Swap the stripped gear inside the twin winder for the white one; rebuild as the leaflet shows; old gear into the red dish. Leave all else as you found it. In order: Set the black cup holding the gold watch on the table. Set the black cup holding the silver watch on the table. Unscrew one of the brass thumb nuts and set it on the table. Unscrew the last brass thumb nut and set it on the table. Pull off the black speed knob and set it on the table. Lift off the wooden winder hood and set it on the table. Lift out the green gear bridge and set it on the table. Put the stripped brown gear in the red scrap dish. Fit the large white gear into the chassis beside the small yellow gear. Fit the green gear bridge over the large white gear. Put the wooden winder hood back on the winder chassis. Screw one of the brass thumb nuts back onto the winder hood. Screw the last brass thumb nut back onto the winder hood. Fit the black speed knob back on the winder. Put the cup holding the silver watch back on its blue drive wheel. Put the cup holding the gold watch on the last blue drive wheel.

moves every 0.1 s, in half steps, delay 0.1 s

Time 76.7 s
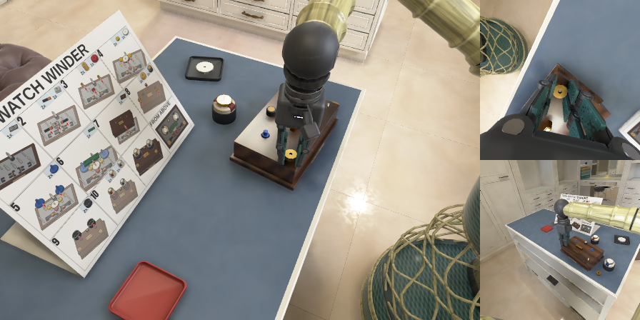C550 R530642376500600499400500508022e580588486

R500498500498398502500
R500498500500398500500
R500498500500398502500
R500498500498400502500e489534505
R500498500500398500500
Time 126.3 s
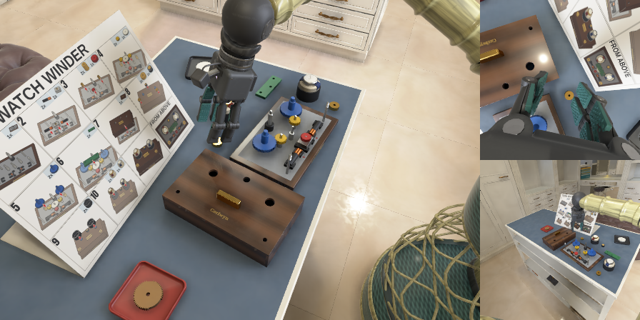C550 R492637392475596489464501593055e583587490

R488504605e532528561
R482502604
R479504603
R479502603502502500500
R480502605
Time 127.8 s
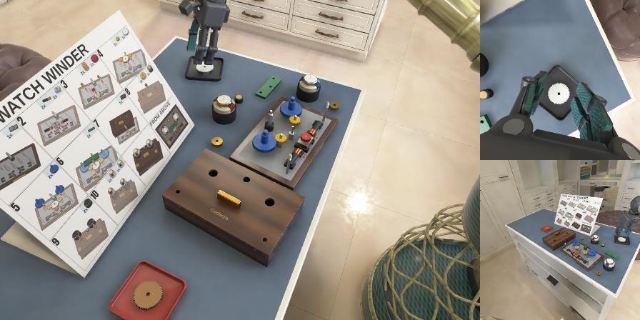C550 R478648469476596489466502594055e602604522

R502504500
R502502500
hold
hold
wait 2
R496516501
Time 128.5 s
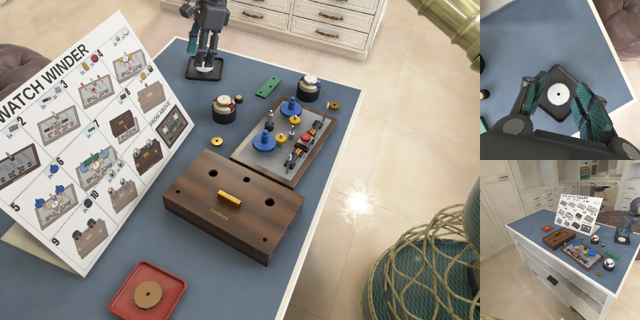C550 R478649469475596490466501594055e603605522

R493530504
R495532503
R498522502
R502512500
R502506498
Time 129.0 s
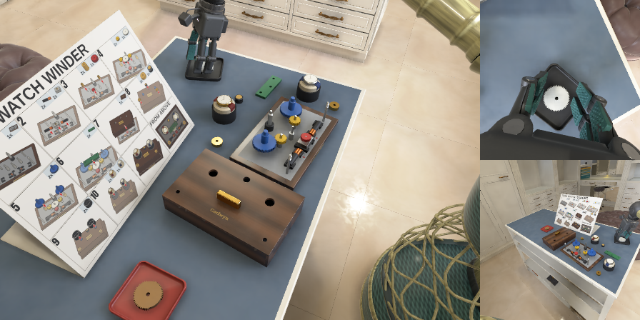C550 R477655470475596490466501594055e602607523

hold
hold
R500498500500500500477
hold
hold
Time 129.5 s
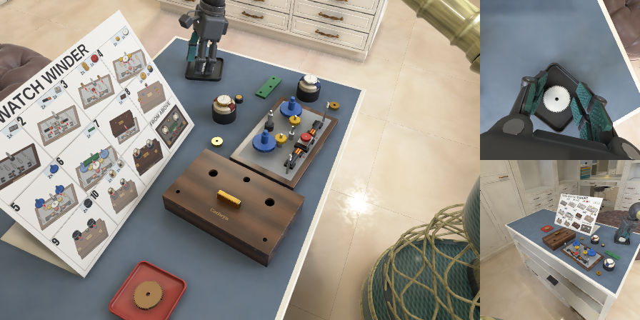C550 R477656470475596490466501594053e602607523

hold
hold
hold
R505484493
R513468483
R533462456
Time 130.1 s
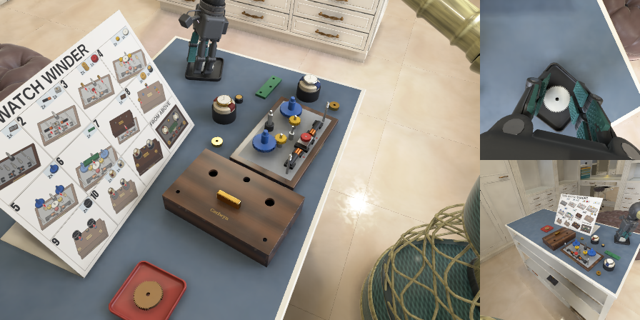C550 R478655470475596490466501594046e602607523

R553468431
R561472421500498500500
R562472419e511486502
R562474417500498498500
R562474417
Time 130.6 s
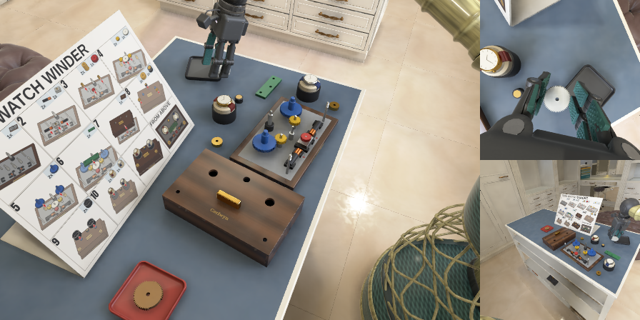C550 R491647452475596490465501594046e606602524

R564472416500498498500
R564472418
R562474419498498500500
R562474417
R562472417500498498500e492476483
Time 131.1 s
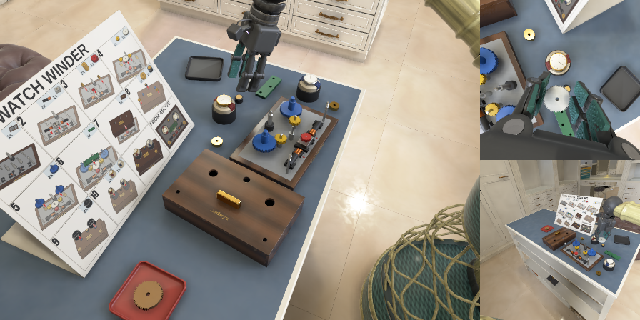C550 R509640430475596490464501593046e607595521

R564474416
R562478419500498498500
R563482421
R553506431500498500500
R539530446
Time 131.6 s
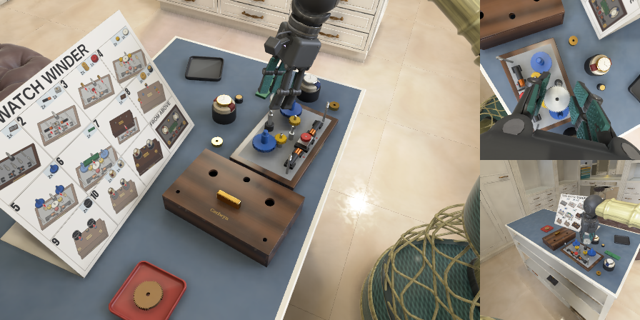C550 R526633408475596489463501593046e605586515

R520538471498498498500
R507530492
R502520500
R500510500
R500504498
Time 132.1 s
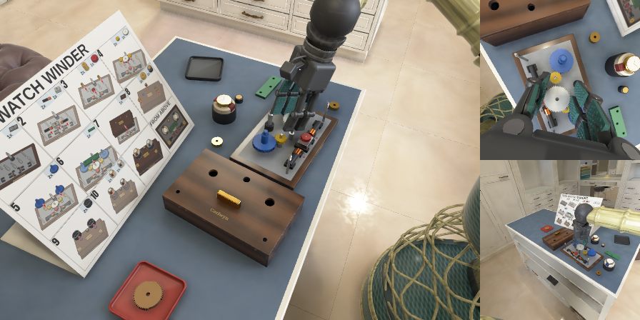C550 R532641401476596488462501592046e602587513

R500502500
hold
hold
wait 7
R500502498
R500504498500502500500
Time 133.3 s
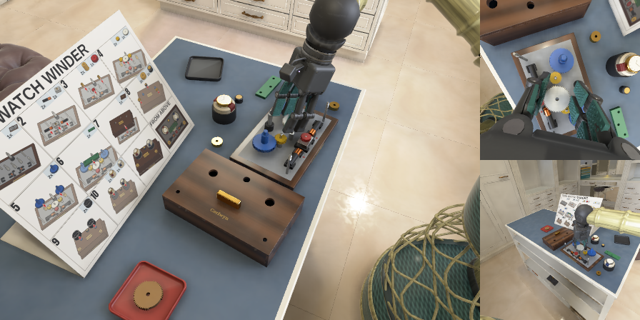C550 R531642401476596488462501592046e602587513

R500508498
R502510500e496510501
R500510500
R500508500
hold
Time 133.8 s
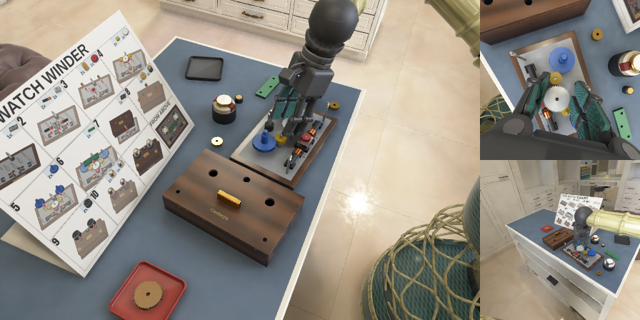C550 R531644401476596489463502593046e601588513

hold
R500500500
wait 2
R500508498
R500516498
R500520498
R502518500
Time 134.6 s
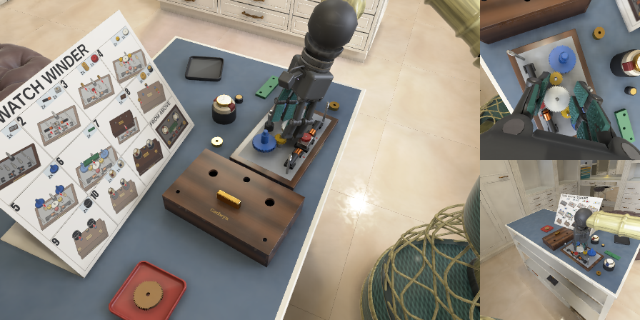C550 R531647401476596489463501593046e601589513

hold
R500504500
R500502498
hold
R500502500500500500510
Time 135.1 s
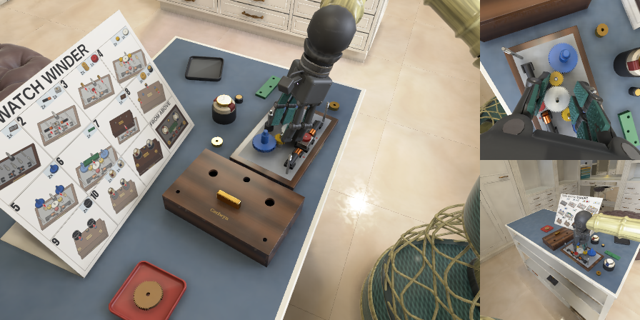C550 R531649401476596489462501593046e601590514

R500502500500500500509
hold
hold
R502496498
R500478500
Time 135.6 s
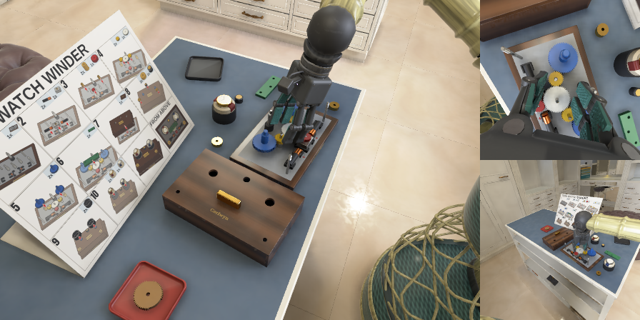C550 R531649401476596489462501593055e601590514

R499458506500498500492
R495444534502494500500
R492444565505488497500
R489460590508472490500e531520538
R487480601513456485500e525532538
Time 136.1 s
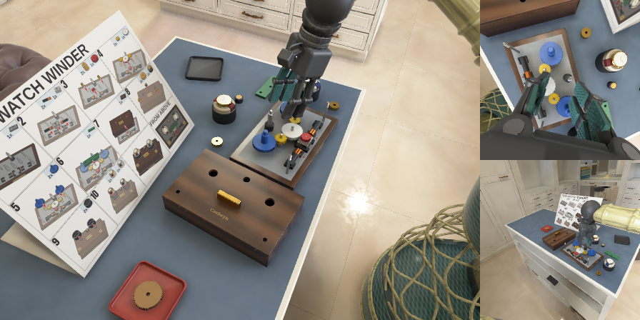C550 R530637411478597489455500589047e606588517

R486498603513454483500
R488504603513456485500
R487514601515452484500
R488528597515452484500
R490550584510470490500
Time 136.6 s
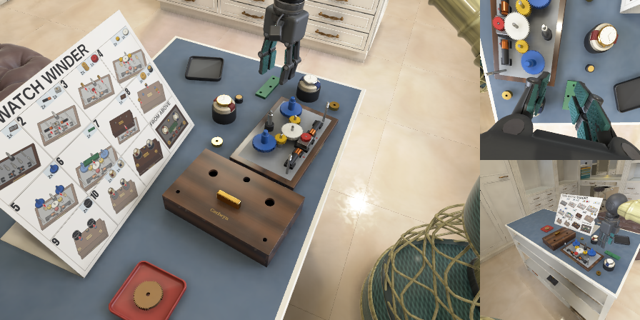C550 R527638440496600495421500561047e612596526

R492566567505490495500e516542527
R494560540
R497542515
R500524502
R502514500
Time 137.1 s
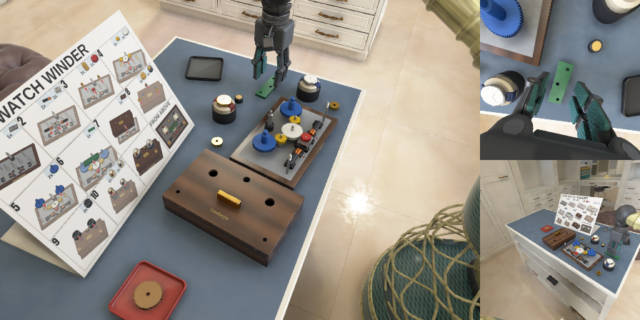C550 R525652452500600498416501554047e615604531

R500508500
hold
hold
hold
hold
R500510500500500500496
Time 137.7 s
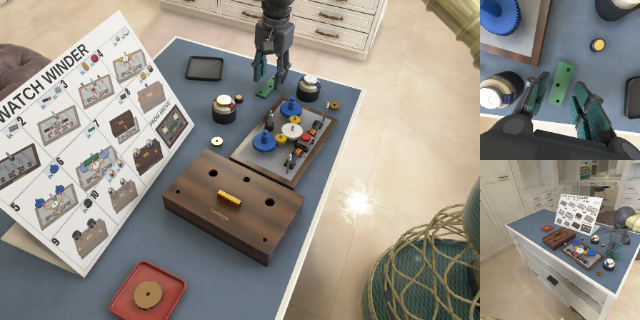C550 R525653452500600499416501554047e615605531

R500520500
R500526498
R500522498
R500512500
hold
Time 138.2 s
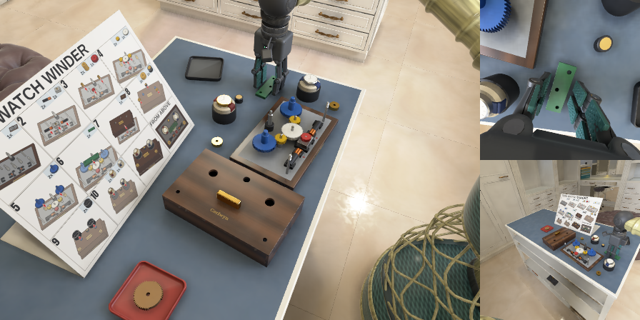C550 R525658452500600499416501554043e615607532

hold
R502500498500500502473
hold
hold
hold
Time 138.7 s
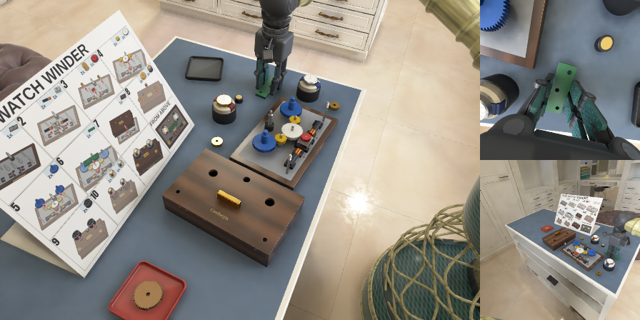C550 R525659452499600499416500554029e615607532

hold
hold
R499476496
R502452491
R506430470
R509420447e478464472
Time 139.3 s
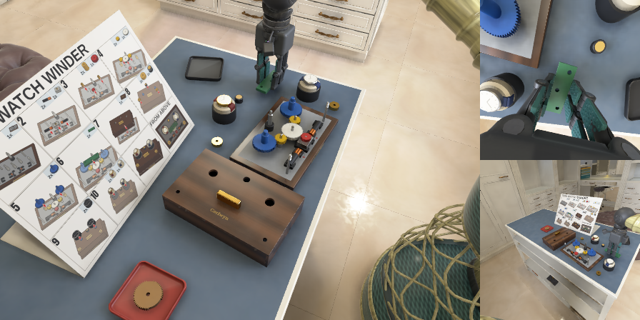C550 R525652451499600498416500554029e615605531

R512428426
R515446411
R517462402
R518470396
R518480394e455470446
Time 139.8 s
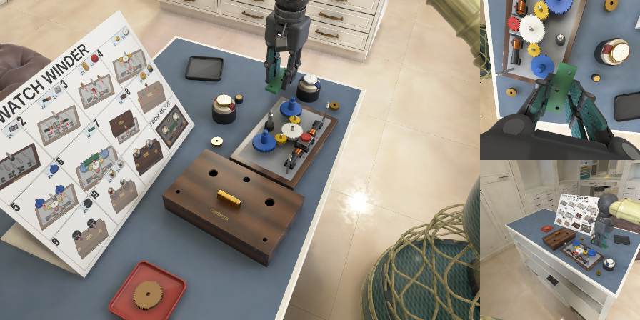C550 R529636428499600499416500554029e608593521

R518488394e453476445
R516512406
R515532421
R509540455
R501536487
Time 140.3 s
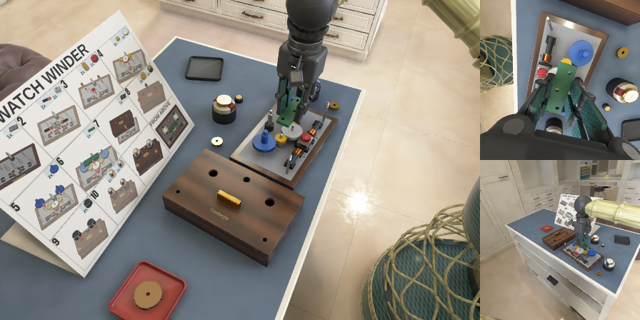C550 R534638403499600499416500554029e596587507

R500524502498498500500
R500512502
R500506500
hold
hold
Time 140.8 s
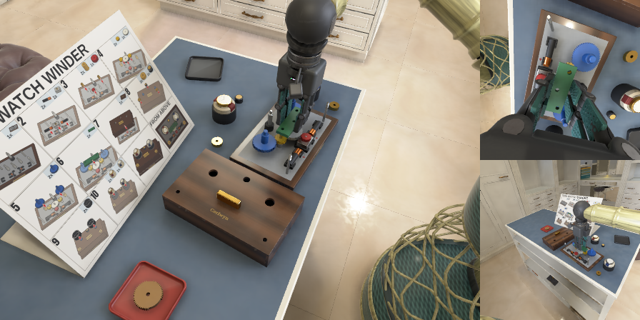C550 R534643403499600499415500553029e595589507

R500500500
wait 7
R500502500
R498506500
R500508498
R500510498
R500510498
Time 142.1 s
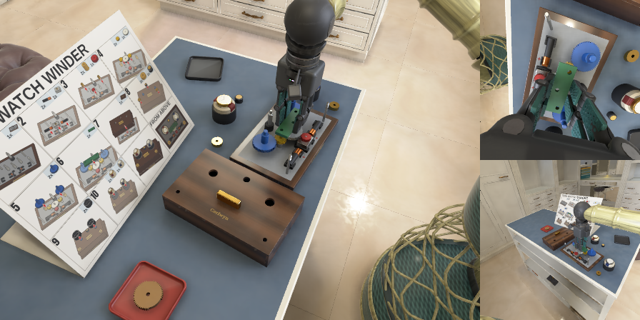C550 R533645403499600499415500553029e594589507

R500508500
R500506500
R500502500500500500500
hold
hold
R500508500
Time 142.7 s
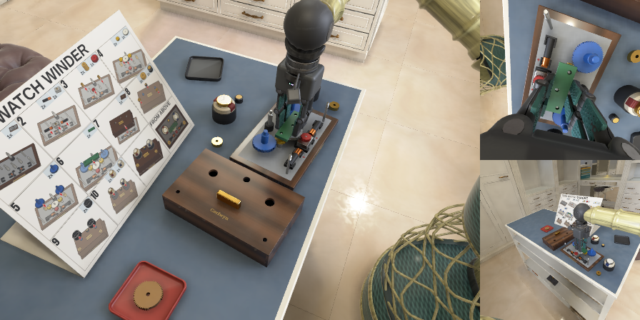C550 R533646403500600499415500553029e594590507

R500516500
R500512500
hold
hold
hold
R500500500500500500514
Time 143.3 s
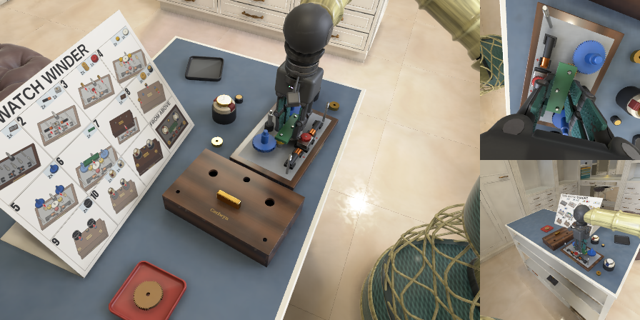C550 R533648403499600499415500553029e594591507

hold
hold
hold
R500496498
R500476498
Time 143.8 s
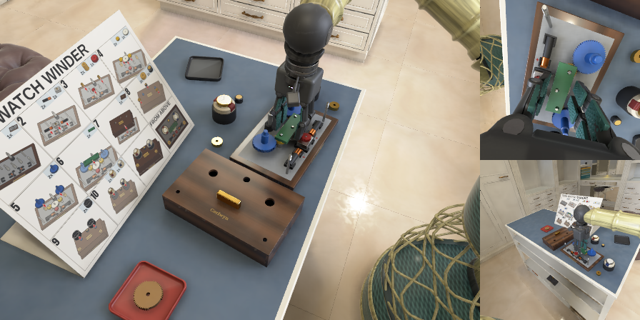C550 R533648403500600499415500553043e594591507

R496456493500502500489
R483446467500508500500e482478465
R465450444500520500500
R460468437502544500500
R462482441500568500500
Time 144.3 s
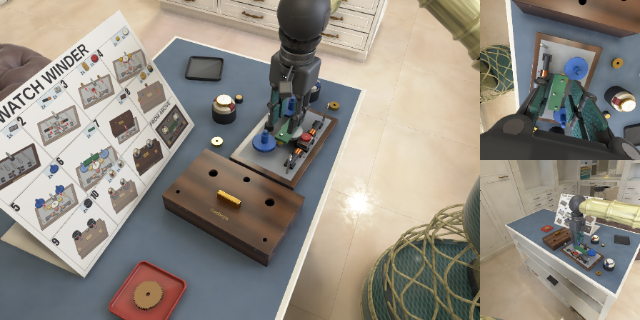C550 R528637395500600499423501563032e591586500

R457494436500576500500
R449500425500578500500
R444502414500578502500
R444500412500578502500
R442500412498578502500e466482399
